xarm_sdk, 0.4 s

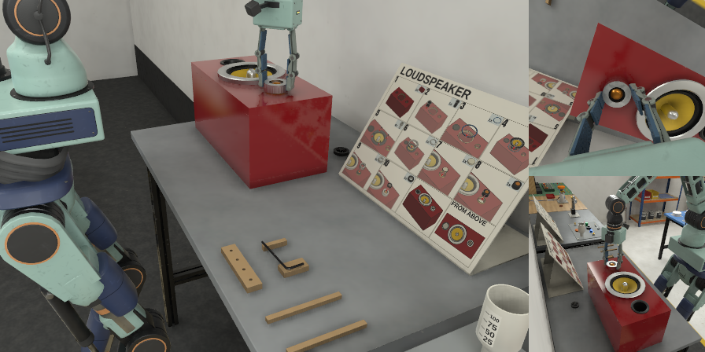R 509 -9 230, 0 0 -100, -62 78 0, 57. Base. Camera 16 -979 549, 38 80 -47, 90 -43 0
arm.set_servo_cartesian([509.0, -9.4, 229.7, 179.8, 0.1, -141.7])
arm.set_gripper_position(350)
base.move(0.0, 0.0, 0.0)

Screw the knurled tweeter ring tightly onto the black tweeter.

arm.set_servo_cartesian([507.7, -10.0, 229.6, 180.1, 0.0, -195.8])
arm.set_gripper_position(291)
base.move(-0.1, -0.2, 0.0)
